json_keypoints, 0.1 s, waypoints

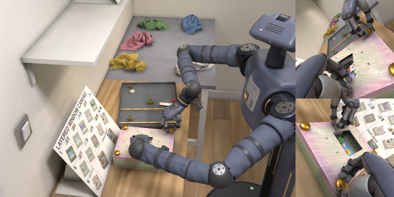R 442 -64 88, 1 1 -100, 96 27 1, 18, tips 16 30 124, 24 64 125, 6 62 125, -10 43 56, -22 42 51. L 578 72 86, -2 -26 -96, 9 96 -26, 3, tips 15 -39 124, 24 -56 125, 6 -56 125, -10 -40 67, -22 -39 60. Base. Camera 624 1170 1165, -5 -81 -59, -100 7 -2
{"right": {"points": [440.3, -65.0, 207.6, 423.3, -69.3, 87.4, 460.0, -59.1, 87.9], "thumb": [15.9, 29.8, 124.1], "index": [24.0, 63.5, 124.9], "middle": [5.7, 62.3, 124.6], "ring": [-10.4, 42.5, 56.1], "little": [-22.0, 41.7, 51.0]}, "left": {"points": [580.5, 103.7, 201.9, 579.1, 82.8, 83.2, 577.0, 61.2, 89.2], "thumb": [15.2, -38.6, 124.5], "index": [24.1, -56.3, 125.1], "middle": [6.3, -56.0, 124.9], "ring": [-9.8, -40.2, 66.6], "little": [-21.6, -39.1, 59.8]}, "base": [0.0, 0.0, 0.000]}

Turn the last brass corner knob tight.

{"right": {"points": [443.0, -64.7, 207.0, 432.5, -67.9, 87.0, 455.1, -61.2, 87.1], "thumb": [16.5, 32.3, 123.6], "index": [23.5, 62.0, 124.4], "middle": [5.7, 60.8, 124.6], "ring": [-10.7, 42.4, 55.8], "little": [-21.3, 40.8, 51.5]}, "left": {"points": [580.2, 104.2, 187.2, 579.7, 93.8, 65.8, 575.8, 53.2, 76.6], "thumb": [12.3, -17.6, 126.7], "index": [24.0, -56.8, 125.5], "middle": [6.3, -55.8, 125.1], "ring": [-9.9, -40.2, 66.7], "little": [-21.5, -39.1, 59.9]}, "base": [-0.2, 0.0, 0.000]}
